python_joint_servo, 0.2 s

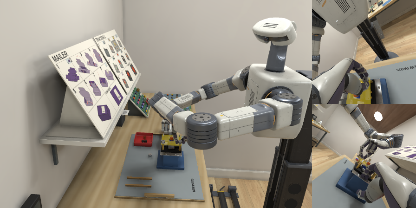R joints 44 49 -64 97 134 -47 -85, 469 -67 932, 0 59 -81, -1 81 59, 36, tips 15 21 125, 23 72 125, 6 73 125, -10 40 66, -21 39 60. L joints 84 28 -90 93 122 -89 -92, 429 59 997, 0 0 -100, 91 41 0, 12, tips 14 -33 124, 23 -60 125, 6 -61 125, -10 -43 56, -22 -42 51. Torso joints 738. Base. Camera 471 1118 1579, 6 -93 -36, -100 -8 2
right.servo_j([0.776, 0.853, -1.117, 1.688, 2.345, -0.828, -1.475])
right.gripper.move(0.036)
right.move_thumb(0.015, 0.021, 0.125)
right.move_index(0.023, 0.072, 0.125)
right.move_middle(0.006, 0.073, 0.125)
right.move_ring(-0.010, 0.040, 0.066)
right.move_little(-0.021, 0.039, 0.060)
left.servo_j([1.472, 0.493, -1.576, 1.617, 2.129, -1.545, -1.613])
left.gripper.move(0.012)
left.move_thumb(0.014, -0.033, 0.124)
left.move_index(0.023, -0.060, 0.125)
left.move_middle(0.006, -0.061, 0.125)
left.move_ring(-0.010, -0.043, 0.056)
left.move_little(-0.022, -0.042, 0.051)
torso.move(0.738)
base.move(0.000, 0.000, 0.000)

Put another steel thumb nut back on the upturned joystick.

right.servo_j([0.780, 0.847, -1.134, 1.673, 2.325, -0.826, -1.464])
right.gripper.move(0.022)
right.move_thumb(0.015, 0.020, 0.125)
right.move_middle(0.006, 0.057, 0.122)
left.servo_j([1.472, 0.490, -1.577, 1.612, 2.129, -1.546, -1.612])
left.gripper.move(0.000)
left.move_thumb(0.014, -0.038, 0.123)
left.move_index(0.023, -0.057, 0.124)
left.move_middle(0.006, -0.059, 0.124)
left.move_ring(-0.011, -0.043, 0.056)
